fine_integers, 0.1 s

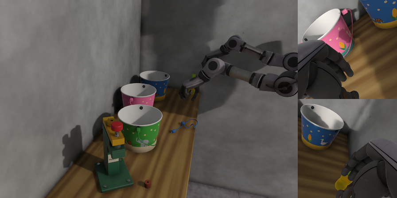R 726 -107 200, 6 15 -99, 100 0 6, 26, tips 15 26 124, 22 67 126, 5 67 125, -11 40 66, -27 38 59. L 700 208 124, 2 -3 -100, -94 -34 -1, 27, tips 15 -26 124, 22 -67 125, 5 -67 125, -11 -40 66, -27 -38 59. Base. Camera 249 1289 627, 50 -77 -41, -83 -56 4
72587,-10708,19985,-21613,-21795,-2374,2616,1504,2597,12418,2227,6725,12573,500,6702,12528,-1133,4036,6606,-2709,3781,5941,70019,20795,12352,25634,-17927,600,2659,1516,-2589,12399,2230,-6746,12539,500,-6748,12480,-1130,-3994,6560,-2703,-3752,5912,0,0,0

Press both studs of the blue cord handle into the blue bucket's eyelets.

72589,-10711,20008,-21617,-21797,-2376,2636,1496,2608,12418,2229,6719,12574,500,6696,12531,-1154,4059,6543,-2716,3794,5928,69155,24435,8913,27072,-16256,-291,2701,1525,-2597,12400,2268,-6792,12542,500,-6808,12485,-1145,-3990,6522,-2708,-3750,5921,9,4,0
